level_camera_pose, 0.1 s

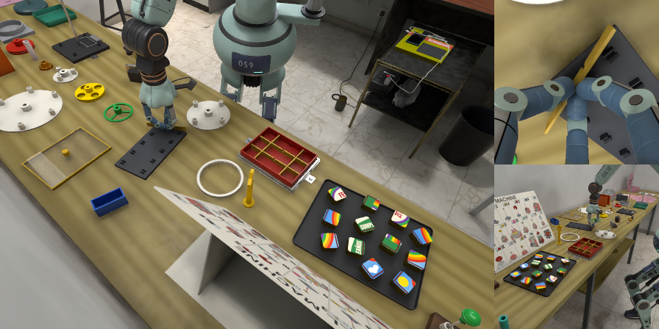R -209 580 614, 0 100 0, -16 0 -99, 1, tips 0 -11 147, 7 4 147, -6 4 147. Base. Camera 609, 3 78 63, 100 -4 0
R448645403500600500484500401001t500500500i500500500m500500500 B500500500

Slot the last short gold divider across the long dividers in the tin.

R448645403500600500484500401009t500518490i479488485m519488485
